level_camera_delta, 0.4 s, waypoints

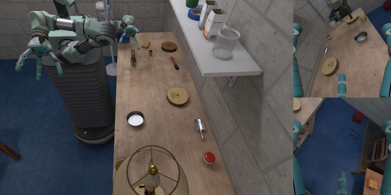R -431 490 542, 9 52 -85, -99 0 -11, 142, tips 0 -82 147, 71 41 147, -71 41 147. L -82 661 1085, 17 13 -98, -98 3 -17, 142, tips 0 82 147, 71 -41 147, -71 -41 147. Camera 1005, 2 76 65, 100 -3 0

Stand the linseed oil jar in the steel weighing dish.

R500455500500500500500 L500455500500500500500
